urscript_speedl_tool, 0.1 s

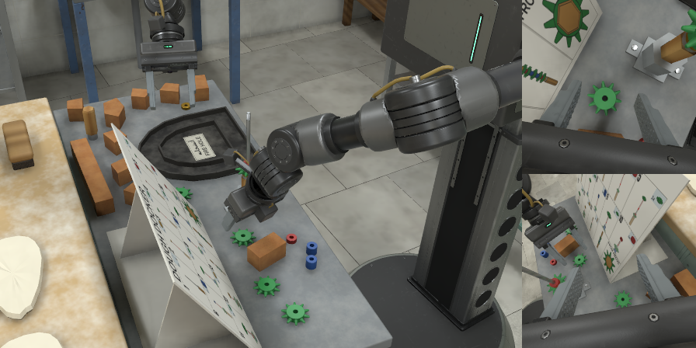R -162 738 1153, 11 64 -76, -99 0 -14, 66. L -20 923 1021, -29 88 38, 79 0 61, 66. Base. Camera 985, 1 62 78, 100 -2 0

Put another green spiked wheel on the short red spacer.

speedl(in_tool([0.000, 0.000, 0.000, 0.00, 0.00, 0.00]), a=5) # right
rq_move(101) # right
speedl(in_tool([-0.032, -0.005, 0.074, 0.00, 0.00, 0.00]), a=5) # left
rq_move(103) # left
set_base([0.000, 0.000, 0.00])
